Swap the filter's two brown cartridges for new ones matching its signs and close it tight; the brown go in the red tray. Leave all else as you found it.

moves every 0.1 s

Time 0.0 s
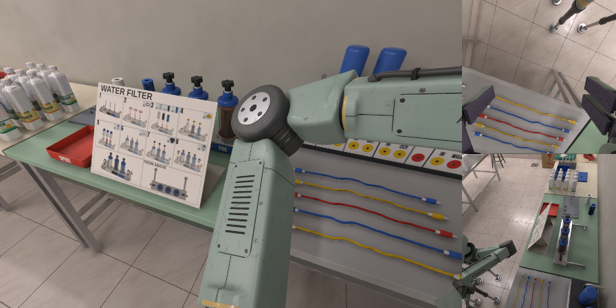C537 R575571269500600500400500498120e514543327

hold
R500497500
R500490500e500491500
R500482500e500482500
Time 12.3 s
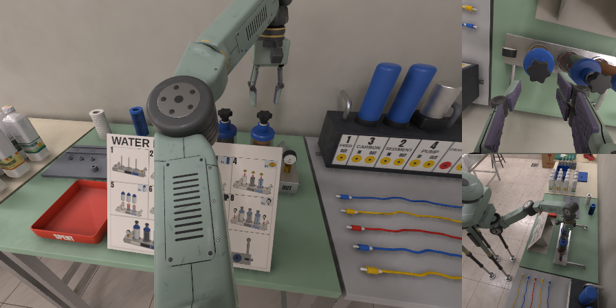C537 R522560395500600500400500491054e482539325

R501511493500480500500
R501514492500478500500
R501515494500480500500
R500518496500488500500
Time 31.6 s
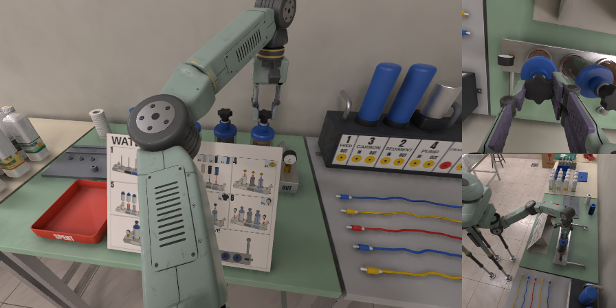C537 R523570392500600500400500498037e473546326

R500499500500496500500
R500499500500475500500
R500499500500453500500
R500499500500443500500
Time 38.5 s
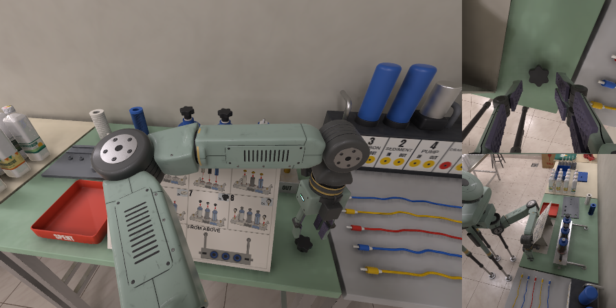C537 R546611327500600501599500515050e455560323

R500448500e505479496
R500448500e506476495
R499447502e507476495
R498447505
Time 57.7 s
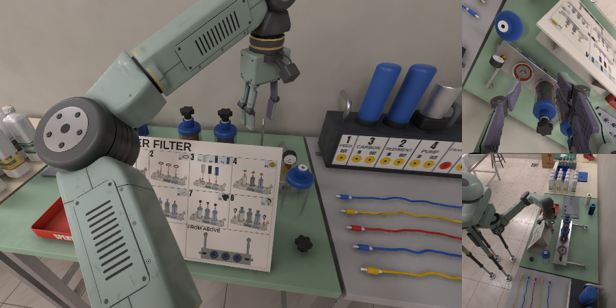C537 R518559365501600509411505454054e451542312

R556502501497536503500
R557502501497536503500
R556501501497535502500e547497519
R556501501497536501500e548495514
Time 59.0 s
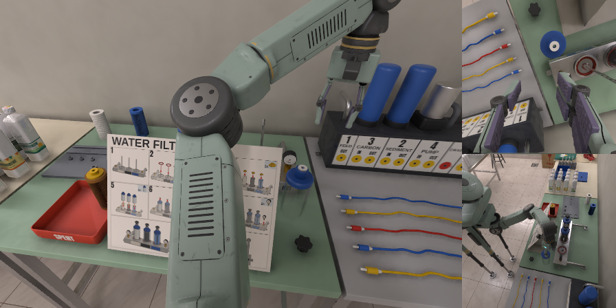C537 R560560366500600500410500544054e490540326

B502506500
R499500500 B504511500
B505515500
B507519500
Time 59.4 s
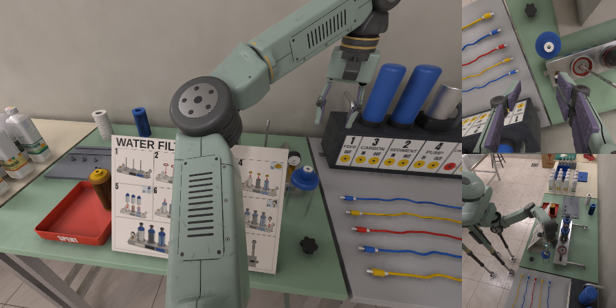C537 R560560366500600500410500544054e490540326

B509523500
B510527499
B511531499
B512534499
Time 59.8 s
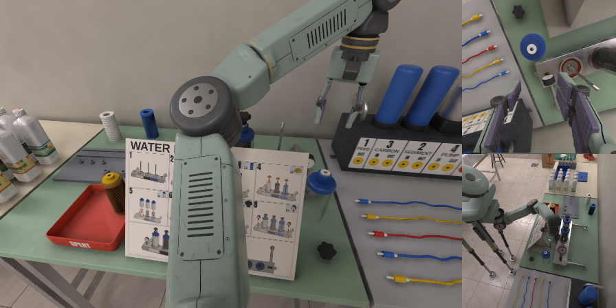C537 R560560366500600500410500544054e490540326

B513536500
B514539500
B515541500
B515541499
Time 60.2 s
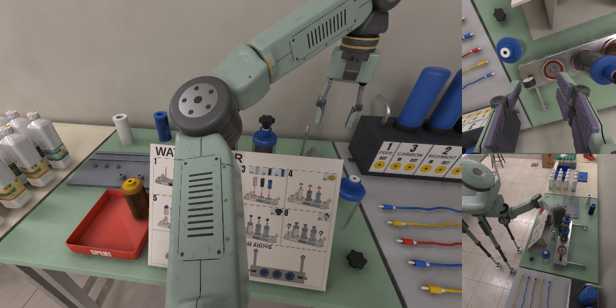C537 R560560366500600500410500544054e490540326

B515542499
B516544499
B516544500
B516545500
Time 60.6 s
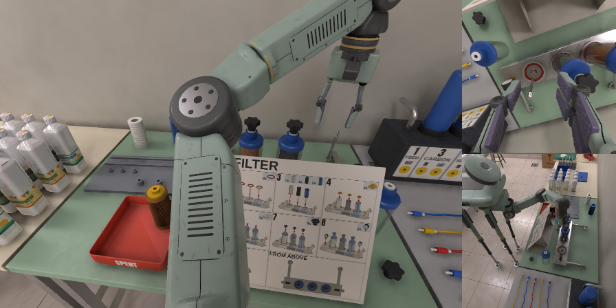C537 R560560366500600500410500544054e490540327

B515543500
B515543499
B515541499
B514539499
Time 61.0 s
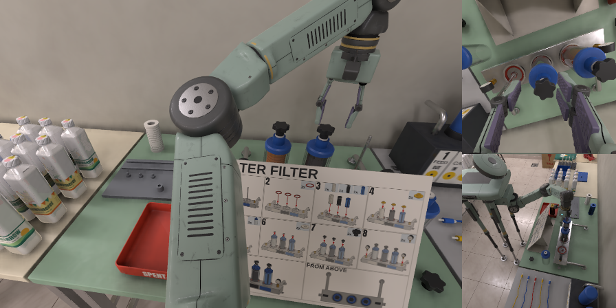C537 R560560366500600500410500544054e490540326

B513537500
B513534500
B512531500
B510527499
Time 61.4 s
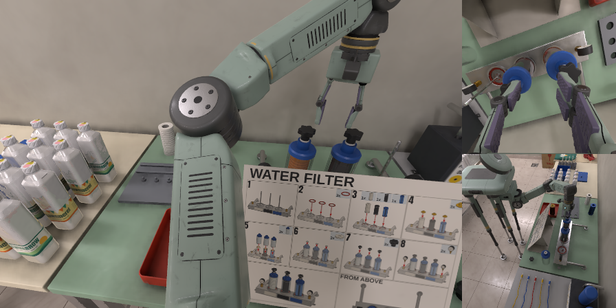C537 R560560366500600500410500544054e491540326

B508524499
B507520500
B506516500
B504512500
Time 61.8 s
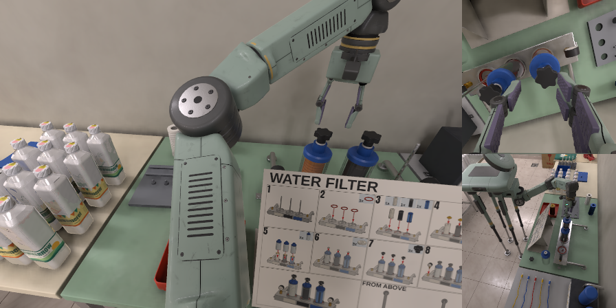C537 R560560366500600500410500544054e490540326

B503508500
hold
hold
hold
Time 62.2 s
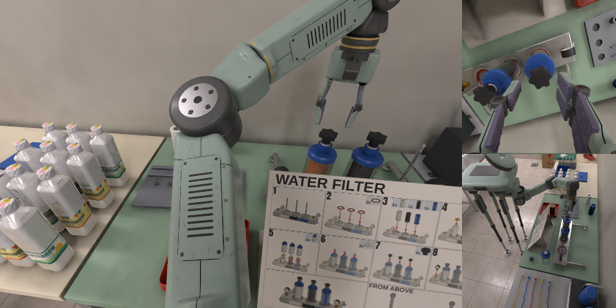C537 R560560366500600500410500544054e490540326

hold
hold
hold
hold
R498511500500510500500
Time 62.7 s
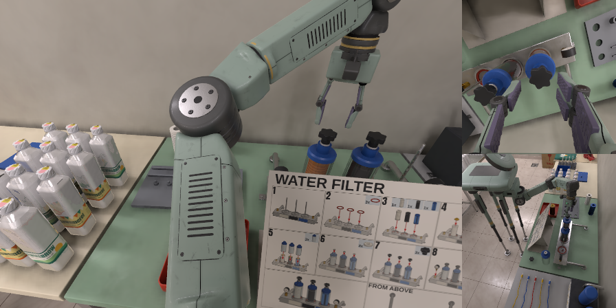C537 R560560366500600500410500544054e490540326

R497522499500518500500
R497526500500514500500
R499523500500506500474
R500513500
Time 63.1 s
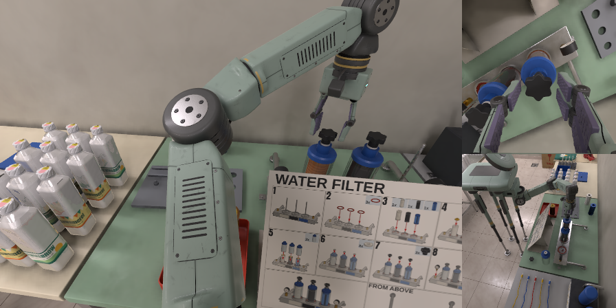C537 R559570366500600500420500560054e486545329

hold
R500500500
hold
hold
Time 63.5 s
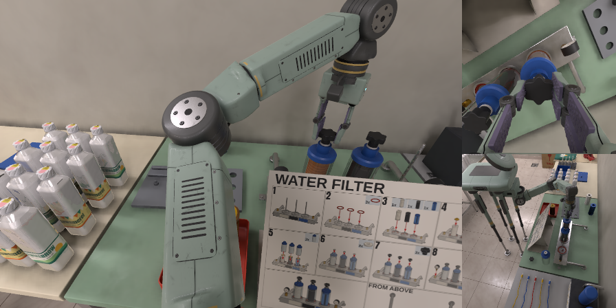C537 R559571366500600500420500560037e486546329

hold
hold
R500500500500496500500
R500500500500476500500
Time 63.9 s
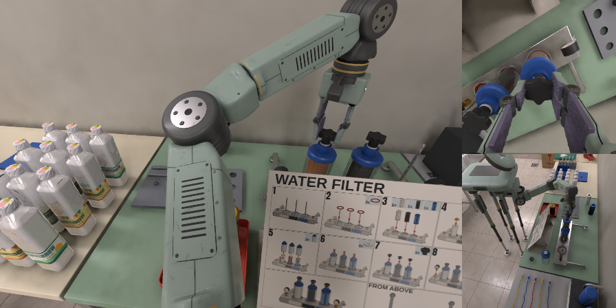C537 R559571366500600500419500558037e486546329

R500500500500454500500
R500500500500444500500
R500500500500442500500
R500500500500442500500
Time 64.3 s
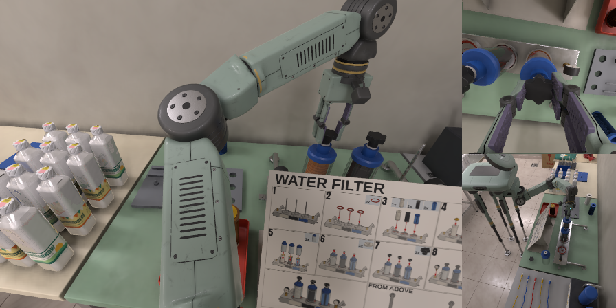C537 R559571366500600500401500487037e485542327

R500500500500441500500
R500500500500441500500
R500500500500441500500
R499500500500442500500e500494497
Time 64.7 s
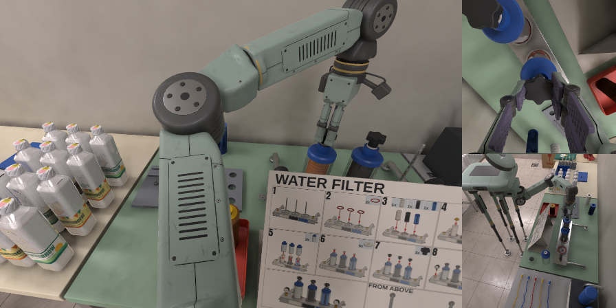C537 R560571366500600500445500416037e484537324

R499500500500441500500
R499500500500441500500e500500500
R499500500500442500500e500501501
R500500500500442500500e500500500
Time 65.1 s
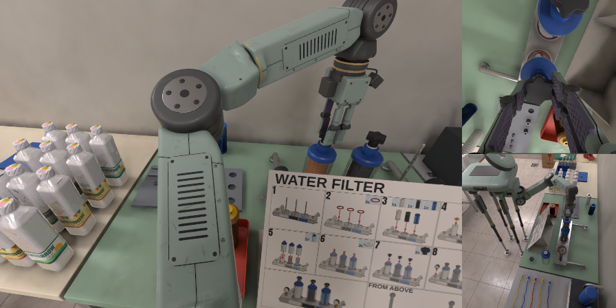C537 R559571366500600500529500404037e484536324

R499500500500442500500e499500500
R499500500500442500500e500501501
R499500500500441500500e500501501
R499500499500442500500e500498499
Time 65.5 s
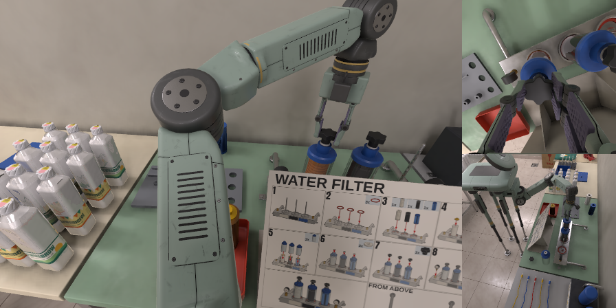C537 R559571366500600500591500459037e484536324

R500500499500442500500e500501501
R500500499500442500500
R500500499500441500500e500501501
R499500499500442500500
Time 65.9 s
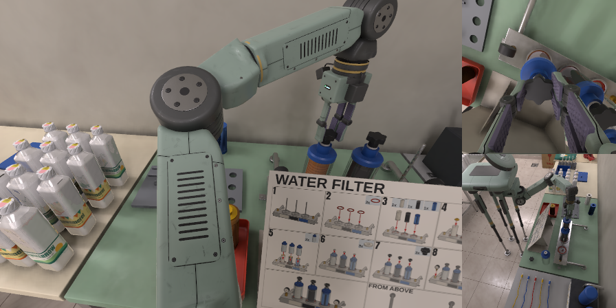C537 R559571366500600500590500543037e484536323

R500500499500442500500e500503502
R500500499500442500500
R500500499500441500500e500495497
R500500499500442500500
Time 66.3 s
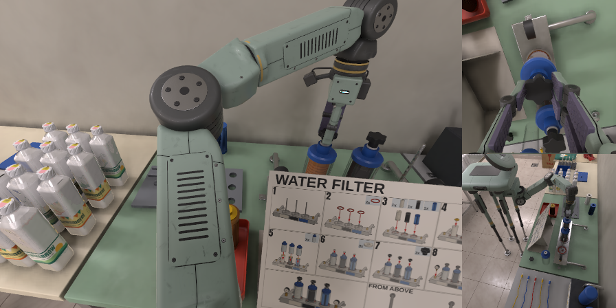C537 R559571366500600500526500597037e484535323

R500500500500446500513
R500500500500466500500
R500500500500487500500
hold
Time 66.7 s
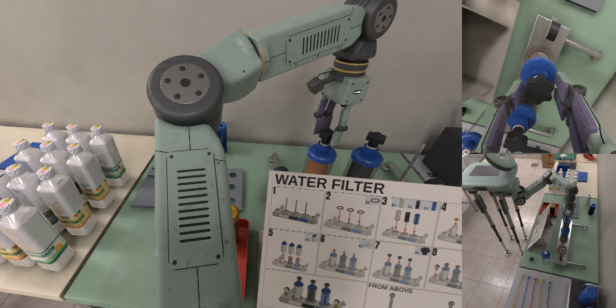C537 R559571366500600500474500597050e484531321

hold
hold
R500499500500525500500
R500499500500550500500
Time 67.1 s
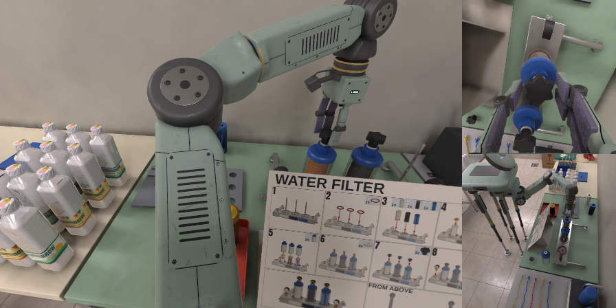C537 R559571366500600500499500600050e484532321

R501500500500559500500
R500501499500560500500
R500501499500562500500
R500500500500561500500
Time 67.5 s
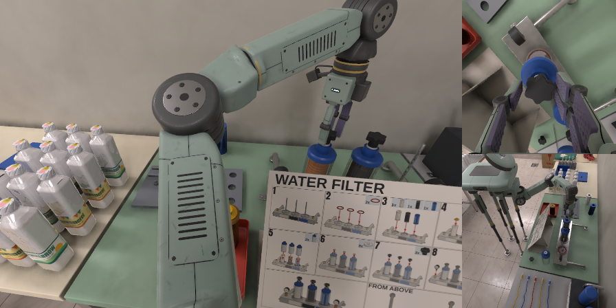C537 R560571366500600500578500563050e484538325

R500500500500561500500
R500500500500559500500e503515508
R500500500500561500500
R500500501500560500500
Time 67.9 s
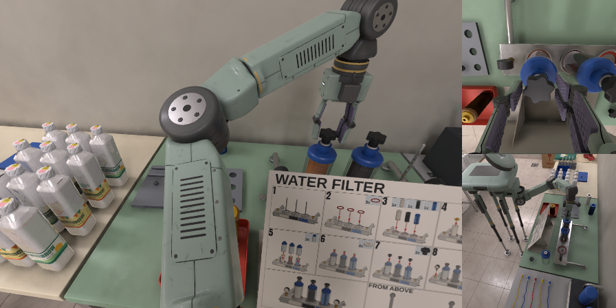C537 R559571366500600500598500479050e485544328

R500500500500560500500
R500500500500560500500e500500500
R500501500500560500500
R500500500500561500500e500498499
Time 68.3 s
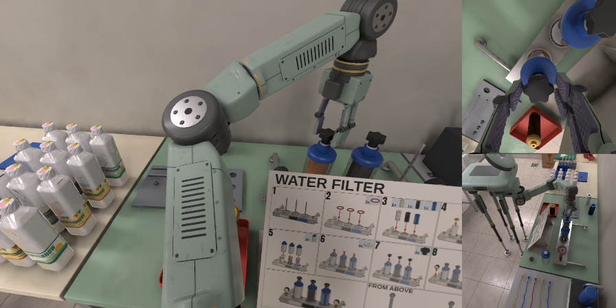C537 R559571366500600500545500410050e486546329

R500500500500561500500e499496498
R500499501500560500500
R500500500500560500500e500500500
R500501500500560500500
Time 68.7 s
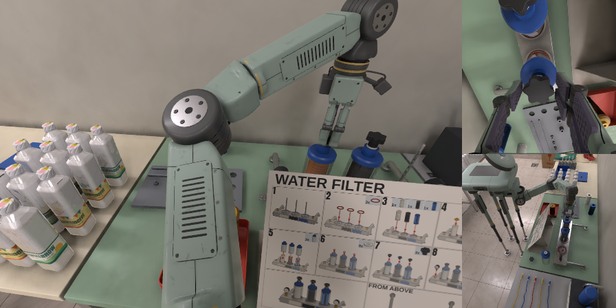C537 R559571366500600500458500409050e486545328

R500500500500560500500e500504501
R500500500500560500500e499498499
R500500500500561500500
R500499500500561500500e500503501
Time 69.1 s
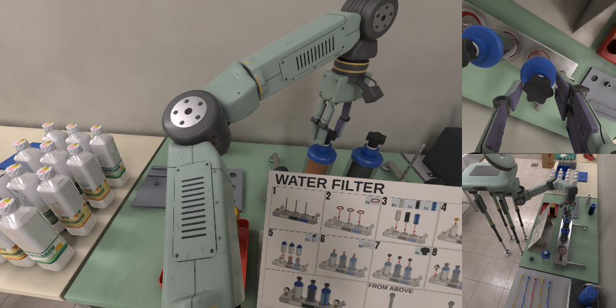C537 R559571366500600500403500477050e486546329

R500501500499561500500e499497498
R500500500500555500479
R500499500500535500500
R500500500500514500500
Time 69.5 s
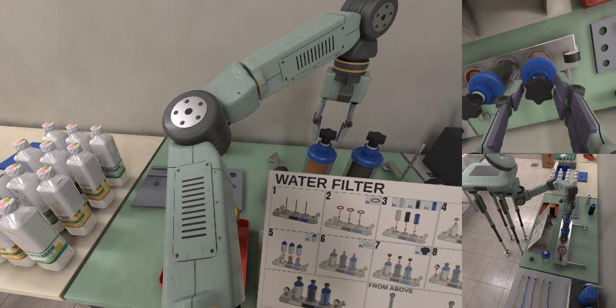C537 R559570366500600500408500540042e486546329

hold
hold
hold
hold
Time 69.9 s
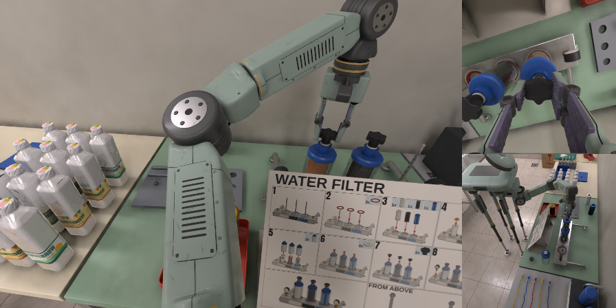C537 R559571366500600500408500540037e486546329

hold
R500500500500496500500
R500500500500475500500
R500500500500452500500
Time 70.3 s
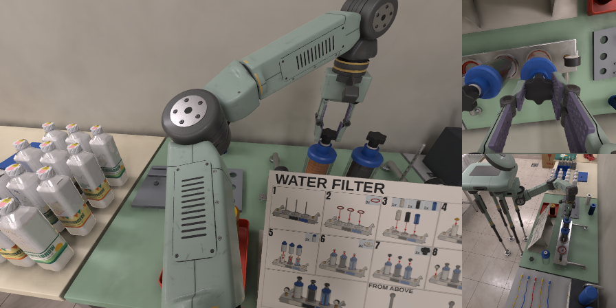C537 R559571366500600500401500517037e486545328

R500500500500442500500
R500500500500439500500
R500500500500440500500
R500500500500439500500e498484491
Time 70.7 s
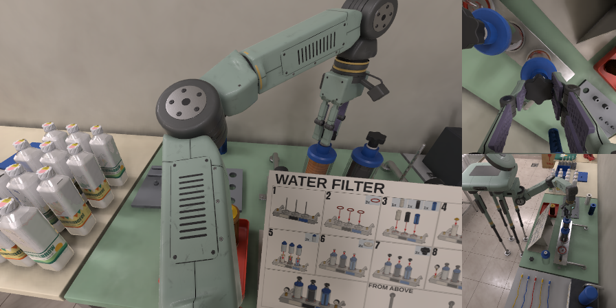C537 R560571366500600500425500434037e485541326

R500500500500439500500
R500500500500440500500e499492495
R500500500500439500500e499497499
R500500500500439500500e499497499
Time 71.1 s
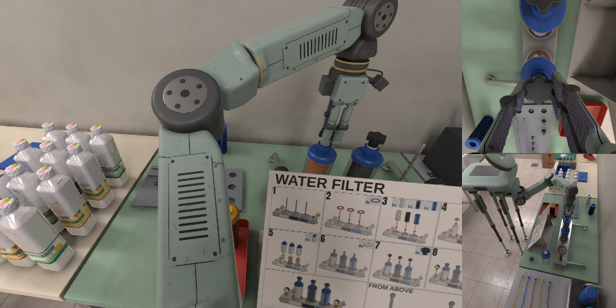C537 R560571366500600500505500400037e484537324

R499500500500438500500e500500500
R499500499500439500500e500500500
R500500499500440500500e500501501
R500500499500439500500e500500500
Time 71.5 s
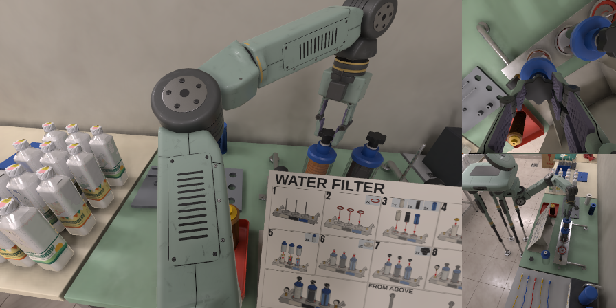C537 R560571366500600500581500441037e484536324

R500500499500439500500e500501501
R500500499500439500500
R500500499500440500500e500500500
R500500499500440500500
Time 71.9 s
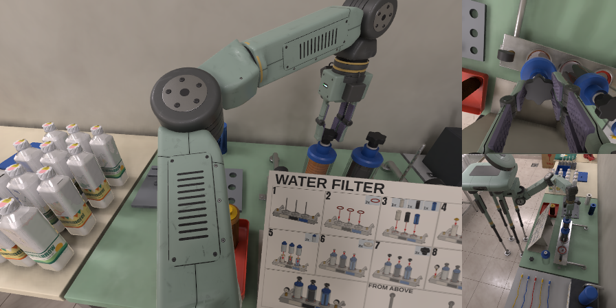C537 R559570366500600500596500527037e484536323

R500500499500440500500e500503501
R500500499500438500500
R500500499500440500500e500503502
R500500499500444500500
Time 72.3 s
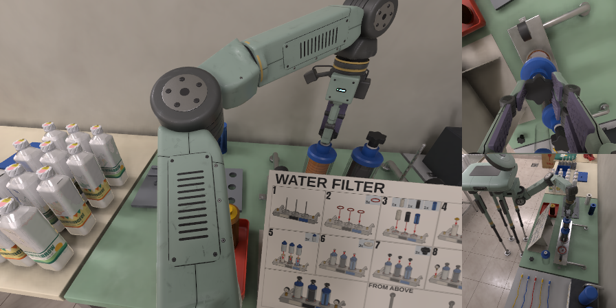C537 R559570366500600500539500592037e484536323

R500500499500464500500
R500500499500487500500
hold
hold
R500500499500500500513
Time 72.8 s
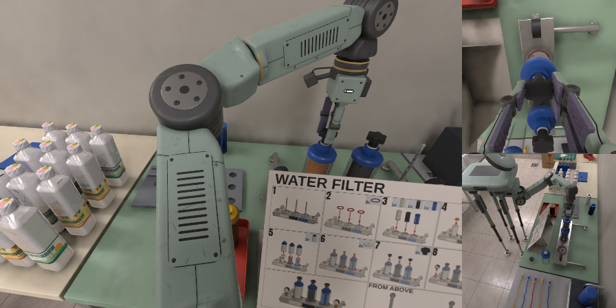C537 R559570366500600500519500598037e484534323

hold
hold
hold
hold
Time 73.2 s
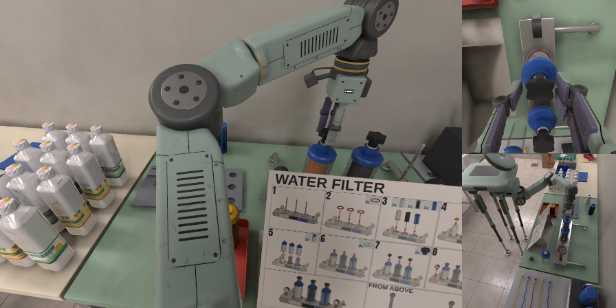C537 R559570366500600500518500598050e484534323

hold
R500500500500514500500
R500500500500537500500e501512508
R501500500499553500500
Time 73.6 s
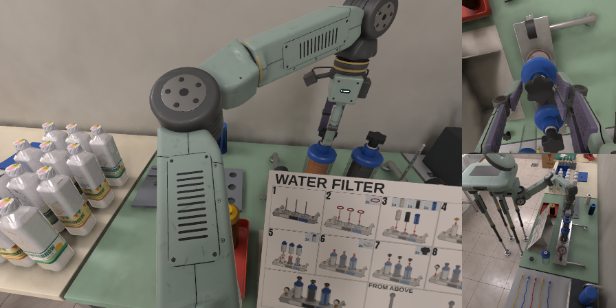C537 R559570366500600500542500591050e484537324

R501501501500558500500
R500500500500559500500
R499500500500558500500
R500500500500559500500
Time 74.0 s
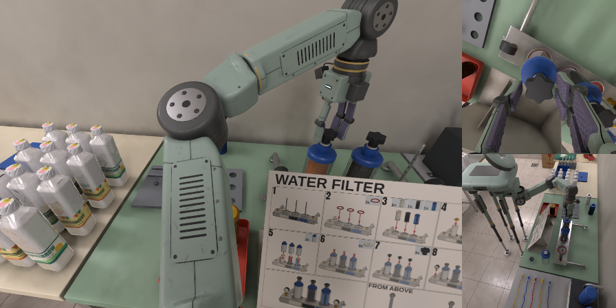C537 R559570366500600500596500528050e485542327

R500500500500560500500
R501500500500560500500
R500500500500559500500e501501501
R500500500500559500500
